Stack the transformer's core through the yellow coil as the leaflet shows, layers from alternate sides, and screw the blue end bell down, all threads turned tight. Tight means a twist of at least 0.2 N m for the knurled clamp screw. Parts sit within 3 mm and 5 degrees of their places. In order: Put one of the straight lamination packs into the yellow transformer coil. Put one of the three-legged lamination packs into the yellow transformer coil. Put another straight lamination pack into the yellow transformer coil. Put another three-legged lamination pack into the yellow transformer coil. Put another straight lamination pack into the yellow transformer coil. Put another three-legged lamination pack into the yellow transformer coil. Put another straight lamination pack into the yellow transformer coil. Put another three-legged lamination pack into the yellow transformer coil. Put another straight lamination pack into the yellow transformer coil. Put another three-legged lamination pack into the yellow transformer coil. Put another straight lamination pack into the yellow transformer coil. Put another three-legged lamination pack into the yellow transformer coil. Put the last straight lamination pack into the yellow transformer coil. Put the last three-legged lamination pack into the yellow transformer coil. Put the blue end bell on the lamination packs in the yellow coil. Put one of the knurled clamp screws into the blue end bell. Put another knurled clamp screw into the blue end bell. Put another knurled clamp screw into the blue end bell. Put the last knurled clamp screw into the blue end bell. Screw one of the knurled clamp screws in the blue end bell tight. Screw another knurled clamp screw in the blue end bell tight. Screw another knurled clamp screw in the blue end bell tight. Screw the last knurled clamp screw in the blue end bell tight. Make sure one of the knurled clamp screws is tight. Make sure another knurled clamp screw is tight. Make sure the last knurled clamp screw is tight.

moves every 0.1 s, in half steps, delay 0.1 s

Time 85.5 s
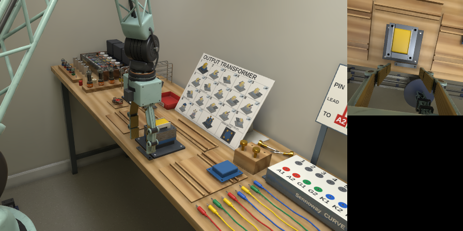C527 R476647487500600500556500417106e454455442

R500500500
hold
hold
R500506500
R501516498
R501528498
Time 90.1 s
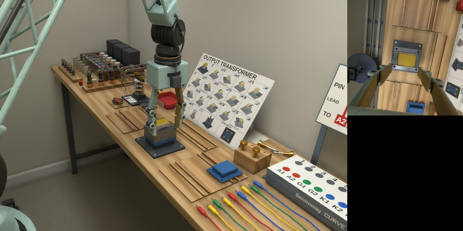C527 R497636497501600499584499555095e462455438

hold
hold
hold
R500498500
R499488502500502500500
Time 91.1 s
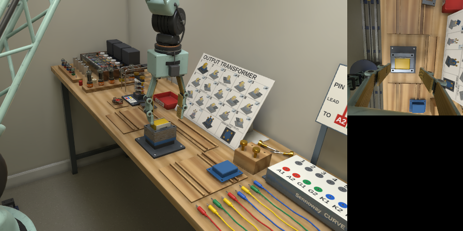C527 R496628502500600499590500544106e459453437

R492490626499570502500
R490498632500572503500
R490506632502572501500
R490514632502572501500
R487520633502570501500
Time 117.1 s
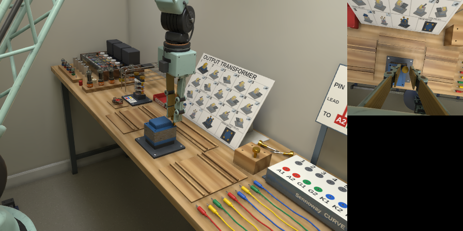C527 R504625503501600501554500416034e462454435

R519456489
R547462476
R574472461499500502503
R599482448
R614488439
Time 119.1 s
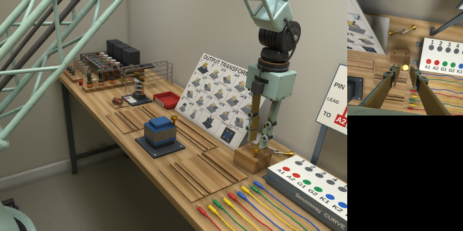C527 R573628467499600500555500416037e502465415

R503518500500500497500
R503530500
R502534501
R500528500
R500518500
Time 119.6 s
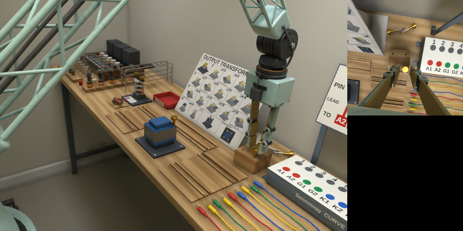C527 R573635467500600500555500416037e504467417

R500508500
R500504500500500500482
R500502500
hold
hold
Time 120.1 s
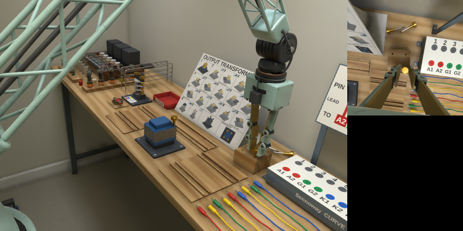C527 R573636467500600500555500416030e505469418

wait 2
R500498500500500500494
R500488500
R500472500
R500448500
R497430500
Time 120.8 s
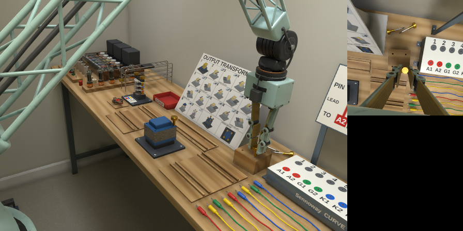C527 R573634467501600500555500416023e504467417

R492426504
R480432512
R455444531
R427450547
R407462560
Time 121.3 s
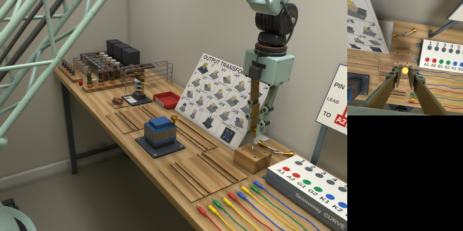C527 R568616470501600500555500416023e495458413

R397470567
R392480570
R390484572
R390492572
R390494572
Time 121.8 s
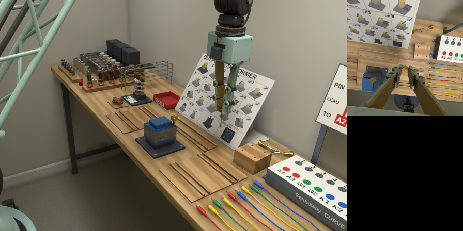C527 R541609488502600499555498416023e476451420

R390500572
R390504572
R392508570
R397512567
R412518558
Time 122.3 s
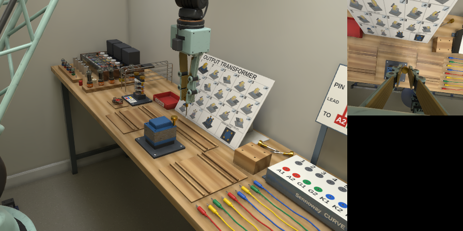C527 R512608506502600499555498416023e461450430

R429524546
R454526530
R476522517
R492512507
R499504502
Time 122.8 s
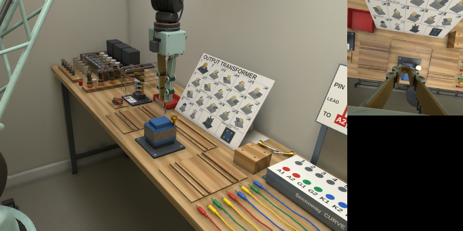C527 R495614517501600499555498416023e454452437

R501500498502500501500
hold
hold
R502504501
R502508501
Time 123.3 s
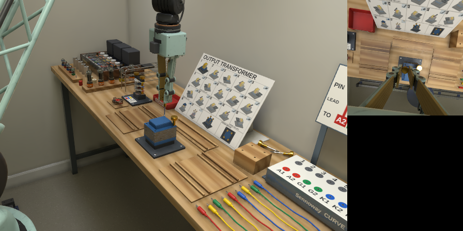C527 R495614517500600500555500416023e455452437

R502512501
R500512500500502497500
R500512500
R498510499
R500510500
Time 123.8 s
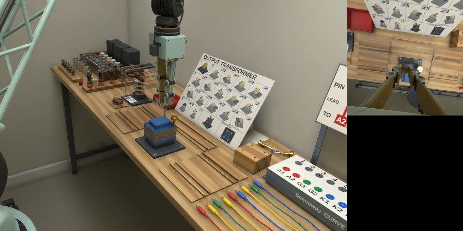C527 R495617517501600500554499416023e455453439

R500512500
R500512500
R500512500
R500510500
R501510498
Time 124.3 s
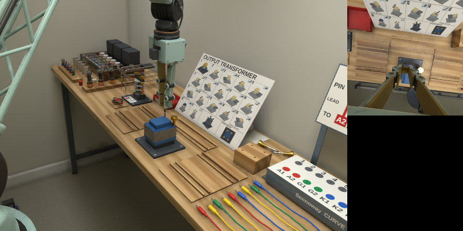C527 R495620517501600500554499416023e456455440

R501510498
R500512500
R500512500
R500510500
R500510500
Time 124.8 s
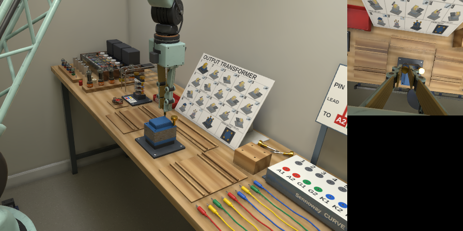C527 R496624517501600500554499416023e457456442

R500512500
R500512500
R500512500
R500512500
R500510500
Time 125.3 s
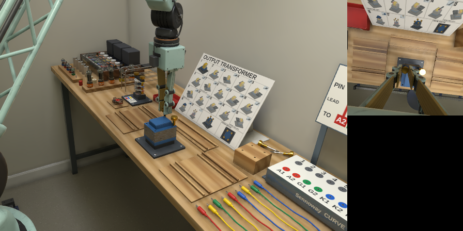C527 R496626517501600500554499416023e457458443

R500504500
R500500500
hold
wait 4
R500500500500500500510
hold
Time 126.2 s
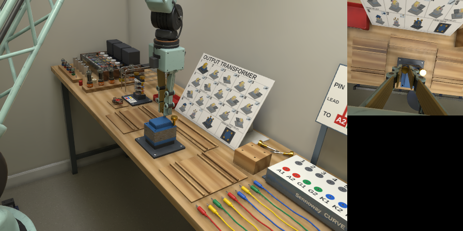C527 R496627517501600500554499416023e458458444

hold
hold
hold
hold
R500492500
R500480500
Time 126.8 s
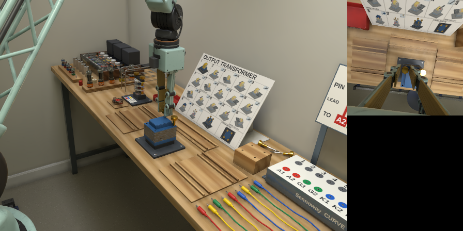C527 R496627517501600500554499416034e458458444

R504460498500496500500
R512438497500492500500
R537426491498482499500
R569422483498466496500
R597436477497450495500
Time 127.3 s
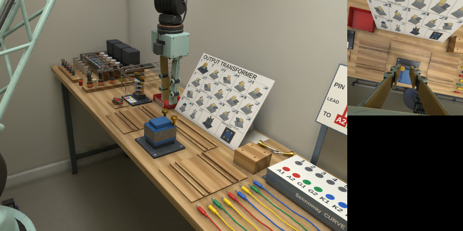C527 R499615516502600500560499420034e456453437

R615448473496442492500
R625464471495438491500
R629476469493434489500
R632486469491434488500
R633494470491434488500
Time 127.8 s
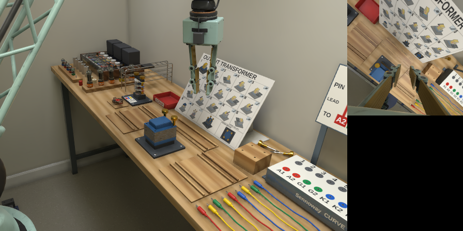C527 R532601508508600500594492467034e466451429

R633500470491434488500
R633506467490434487500
R632512469488434486500
R630518470488434486500
R630526470488436486500
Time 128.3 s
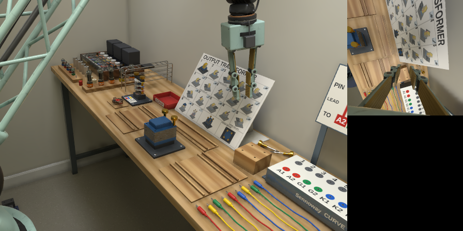C527 R567602500516599499595485528034e482458427

R629532469488436486500
R627542470486438486500
R622552471486440486500
R615566473486444486500
R604578475487450487500
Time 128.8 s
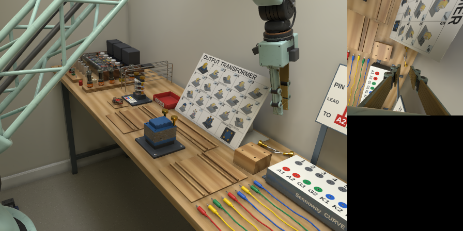C527 R600612493524597499562486577034e500470427

R583586481491460488500
R554590486495474491500
R526574493496486492500
R508554499
R502532501
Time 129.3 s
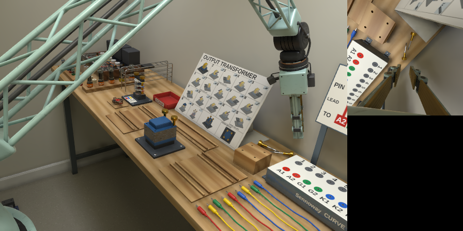C527 R615631489528596499540489591034e513485429

hold
R500504500
hold
hold
R497514500
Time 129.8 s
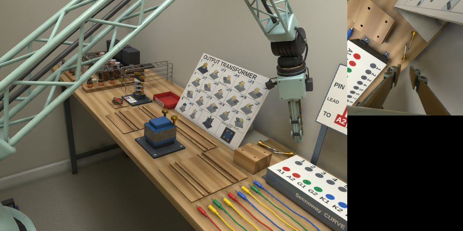C527 R616635489530595499539488591034e514487430

R496526502
R497536500500502500500
R497540500
R500540500
R500542500
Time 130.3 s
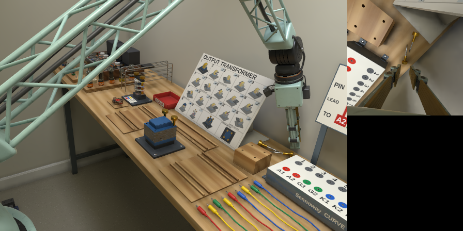C527 R615643489530595499540488591034e515490431

R500542500
R499540502
R500530500
R500522500
R500514500
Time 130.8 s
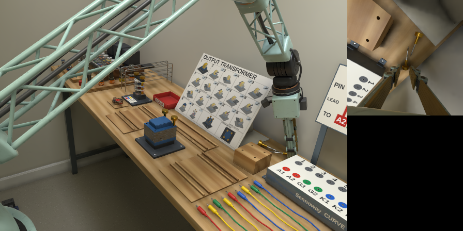C527 R615652489530595499540489591034e518496434

R500508500502500501485
hold
hold
hold
R500498500
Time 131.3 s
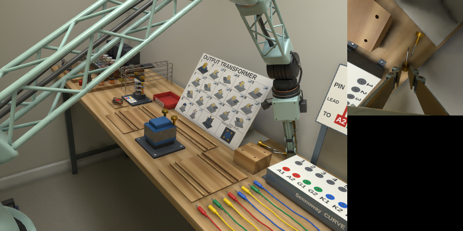C527 R615654489530596499540488591023e519497434

R500486500
R500470500
R497444500501500498500
R493422502500500497500
R475398503498498493500
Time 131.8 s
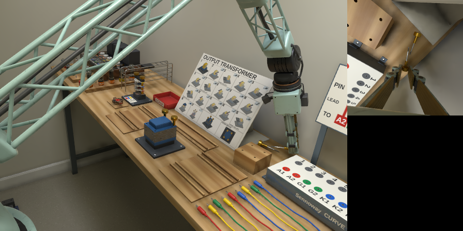C527 R615646489531595500540487591023e517493432

R455390505497496488500
R430392508496494482500
R416402510496492476500
R410424511496492476500
R410440511494494478500
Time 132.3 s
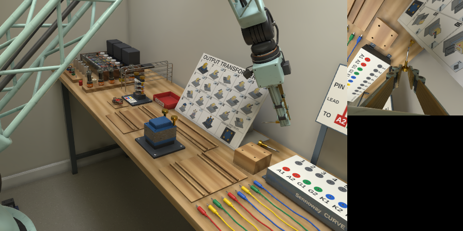C527 R599618491546589502532481593023e497469428

R415452512494494478500
R416458510493496477500
R419464510494496478500
R410468511493494477500
R393466513492494471500
